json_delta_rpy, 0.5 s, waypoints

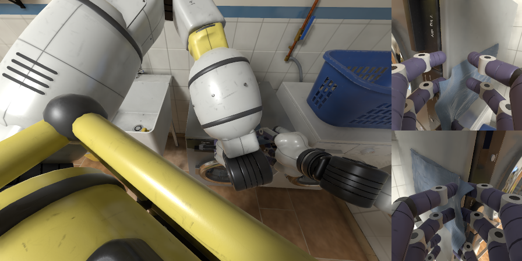R 603 -27 887, 58 50 -64, -49 -42 -77, 1, tips 29 -8 232, 29 18 232, -29 12 235, -29 -14 235. L 526 139 888, 66 39 -64, 55 32 77, 40, tips 29 33 234, 29 -33 235, -29 -33 235, -29 32 235. Camera 134 42 1403, 52 34 -78, 55 -84 0

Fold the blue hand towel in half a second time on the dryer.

{"right": {"thumb": {"thumb_x": 0.1, "thumb_y": 19.6, "thumb_z": -10.0}, "index": {"index_x": 0.0, "index_y": -27.7, "index_z": -13.6}, "middle": {"middle_x": 0.0, "middle_y": -38.1, "middle_z": -20.6}, "ring": {"ring_x": 0.0, "ring_y": 39.3, "ring_z": -20.8}}, "left": {"position": {"x": -2.9, "y": -1.9, "z": -1.9}, "rotation": {"roll": 0.0, "pitch": -0.1, "yaw": 0.0}, "grip": 0.11, "thumb": {"thumb_x": 0.0, "thumb_y": -9.3, "thumb_z": 0.0}, "index": {"index_x": 0.0, "index_y": 8.9, "index_z": 0.0}, "middle": {"middle_x": 0.0, "middle_y": 8.7, "middle_z": 0.1}, "ring": {"ring_x": 0.0, "ring_y": -8.8, "ring_z": 0.0}}}
